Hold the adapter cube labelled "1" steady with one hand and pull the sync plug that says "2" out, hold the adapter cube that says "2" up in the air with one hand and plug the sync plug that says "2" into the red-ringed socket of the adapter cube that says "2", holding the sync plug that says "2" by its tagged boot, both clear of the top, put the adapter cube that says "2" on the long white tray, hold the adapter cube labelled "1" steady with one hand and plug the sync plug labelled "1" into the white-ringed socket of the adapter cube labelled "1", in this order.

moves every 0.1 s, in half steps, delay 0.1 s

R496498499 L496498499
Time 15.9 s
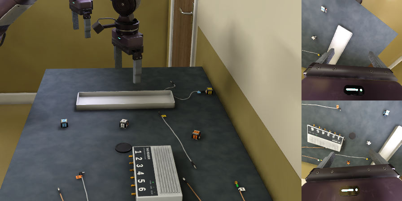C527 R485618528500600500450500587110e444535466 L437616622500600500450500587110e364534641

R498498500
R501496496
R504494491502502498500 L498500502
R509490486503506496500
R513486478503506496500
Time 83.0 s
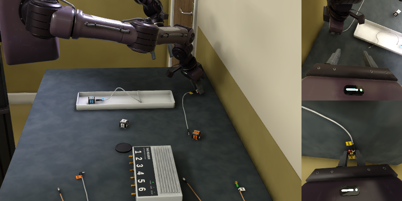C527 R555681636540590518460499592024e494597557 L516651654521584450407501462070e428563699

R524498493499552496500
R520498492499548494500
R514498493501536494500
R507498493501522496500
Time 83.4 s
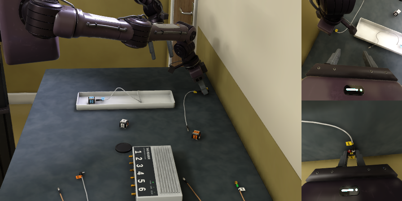C527 R561681635546589501497500600024e488598572 L516652654521584450407500462070e428563699

R502498492500510498500
hold
hold
R497498493500500500513
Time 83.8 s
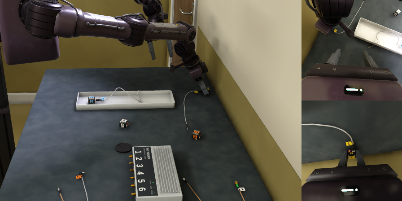C527 R562681635547588498504500600024e485598577 L515651654521584450407501462070e428563699

hold
hold
hold
hold
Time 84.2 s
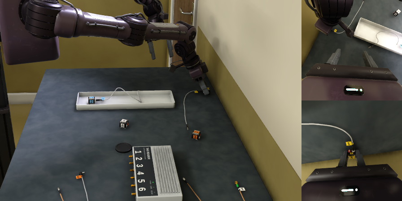C527 R562681634547588498504500600025e485598578 L515652654521584450407501462070e428563699

hold
R495494497
R491484496
R487470495
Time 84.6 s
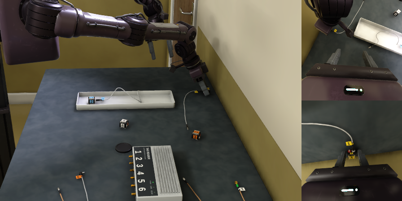C527 R562681634547588498504500600037e485598578 L516652654521584450407500462070e428563699

R481450492500498500500
R472434488498496502513
R464424476493488505500e527462461
R458422465490480508527
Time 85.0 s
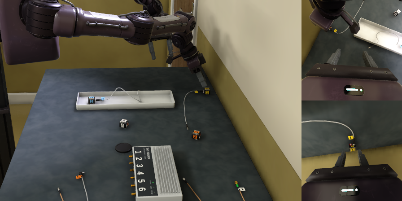C527 R558669633546589498502502600037e490594570 L516652654521584450407500462070e428563699

R454424456487472512500
R455430452485470513531e518462455
R463448460488476510500e513456466
R475468472493484507500e506462483
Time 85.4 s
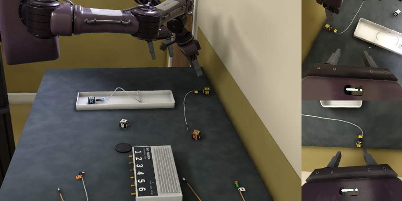C527 R549654624540591499481510598070e496586557 L516651654521584450407501462070e428563699

R487484485495492505500
hold
hold
hold
